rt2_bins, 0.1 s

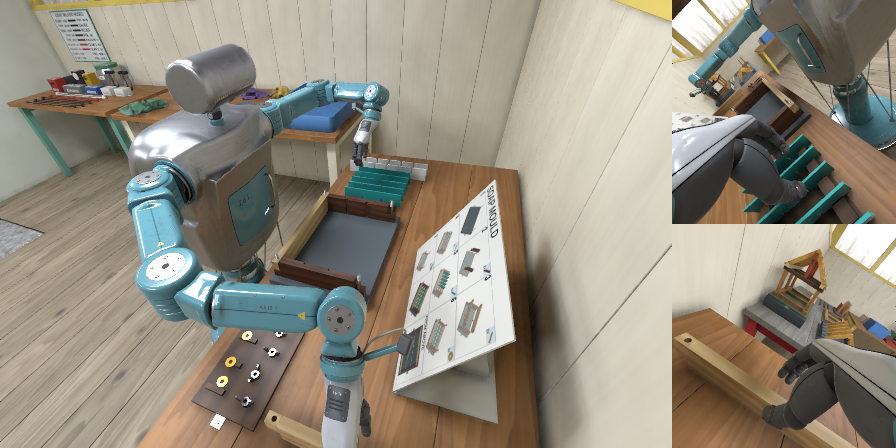R 667 -491 91, 21 0 -98, 0 -100 0, 45, tips 15 17 124, 21 77 126, 4 77 125. L 396 347 130, -3 4 -100, 5 100 4, 45, tips 15 -17 125, 21 -76 125, 4 -77 125. Base. Camera 726 -631 660, -33 71 -63, 93 37 -7

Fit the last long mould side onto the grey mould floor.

0 128 128 126 128 128 128 135 128 128 128 128 128 128 128 128 128 128 128 128 128 128 128 136 128 128 128 128 128 128 128 128 128 128 128 128
